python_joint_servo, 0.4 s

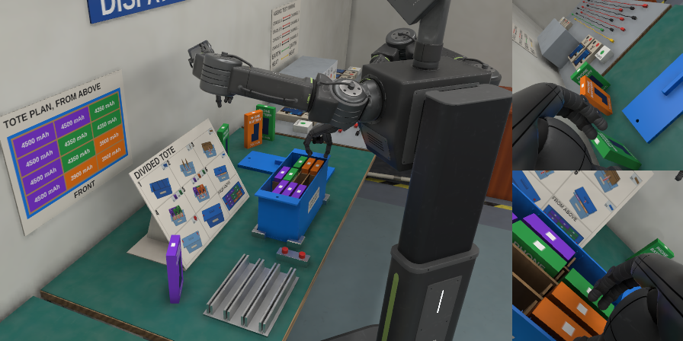R joints 99 -1 -112 125 45 -64 95, 305 138 193, -1 0 -100, 68 73 -1, 36, tips 12 15 105, 19 63 106, 5 64 106, -8 33 53, -17 32 48. L joints 116 64 -122 80 128 -56 -46, 563 361 302, 0 0 -100, -65 76 0, 36, tips 12 -15 104, 20 -64 105, 5 -63 105, -8 -34 55, -18 -33 50. Torso joints 788. Base. Camera -865 821 839, 82 -33 -47, -37 -93 2
right.servo_j([1.735, -0.012, -1.949, 2.179, 0.781, -1.119, 1.658])
right.gripper.move(0.036)
right.move_thumb(0.012, 0.015, 0.105)
right.move_index(0.019, 0.063, 0.106)
right.move_middle(0.005, 0.064, 0.106)
right.move_ring(-0.008, 0.033, 0.053)
right.move_little(-0.017, 0.032, 0.048)
left.servo_j([2.032, 1.119, -2.129, 1.404, 2.237, -0.977, -0.809])
left.gripper.move(0.036)
left.move_thumb(0.012, -0.015, 0.104)
left.move_index(0.020, -0.064, 0.105)
left.move_middle(0.005, -0.063, 0.105)
left.move_ring(-0.008, -0.034, 0.055)
left.move_little(-0.018, -0.033, 0.050)
torso.move(0.788)
base.move(0.000, 0.000, 0.000)

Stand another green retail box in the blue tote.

right.servo_j([1.754, -0.002, -1.927, 2.190, 0.812, -1.122, 1.646])
right.move_thumb(0.012, 0.014, 0.105)
right.move_index(0.020, 0.064, 0.106)
right.move_middle(0.006, 0.063, 0.105)
right.move_ring(-0.009, 0.033, 0.055)
right.move_little(-0.017, 0.033, 0.049)
left.move_thumb(0.013, -0.014, 0.105)
left.move_ring(-0.009, -0.034, 0.055)
